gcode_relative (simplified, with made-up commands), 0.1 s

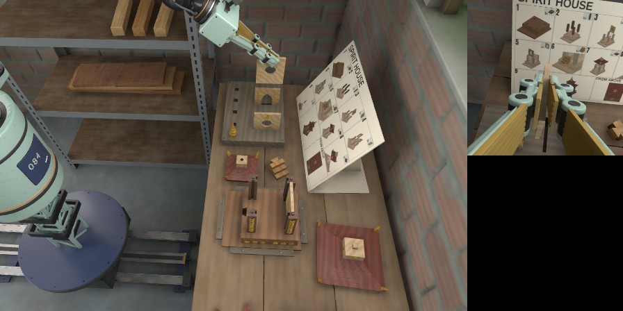R 863 291 268, 76 1 -65, 1 -100 -1, 7. Camera 812 -578 941, -5 59 -81, 100 6 -2

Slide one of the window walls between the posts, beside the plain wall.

G91 G1 X0.9 Y-22.8 Z4.5 A0.0 B0.0 C0.0 S0.0
